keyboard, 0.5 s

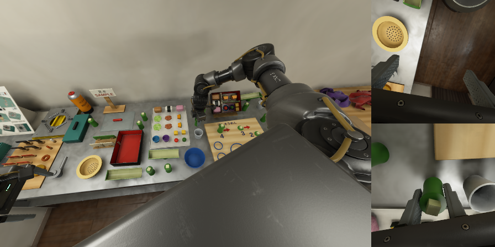R 78 661 474, 0 100 0, 33 0 -95, 35. L -474 458 42, 0 100 0, 15 0 -99, 110. Base. Camera 711, 0 82 57, 100 0 0

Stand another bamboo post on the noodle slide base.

R> d74 r76 s10 q7 x11
